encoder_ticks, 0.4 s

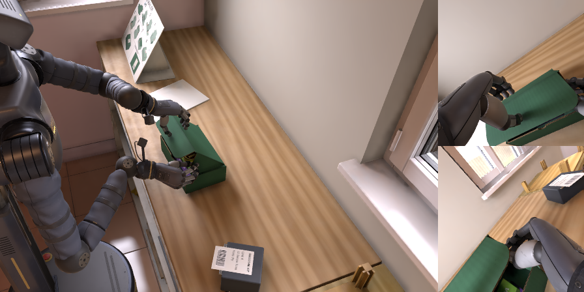R joints 2 15 -43 115 -56 -70 147, 523 -106 941, 89 35 -29, 36 -93 0, 0, tips 15 38 124, 22 51 125, 4 52 124, -12 51 120, -27 49 110. L joints 52 15 -64 118 8 -110 70, 503 13 1011, 21 2 -98, -97 -9 -21, 43, tips 15 -18 125, 21 -76 125, 4 -76 125, -12 -76 122, -28 -79 109. Torso joints 737. Base. Camera 209 -1020 1945, 29 67 -69, 93 -37 4
2075,2217,1561,3356,1415,1253,3718,0,15,38,124,22,51,125,4,52,124,-12,51,120,-27,49,110,2638,2219,1321,3396,2137,799,2847,43,15,-18,125,21,-76,125,4,-76,125,-12,-76,122,-28,-79,109,737,0,0,2048

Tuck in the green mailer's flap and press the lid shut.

2074,2218,1561,3357,1417,1253,3715,6,15,33,125,22,55,126,4,56,125,-12,56,120,-27,54,110,2638,2220,1320,3396,2136,800,2847,44,14,-17,124,21,-76,125,4,-76,125,-12,-75,122,-28,-79,109,737,0,0,2048
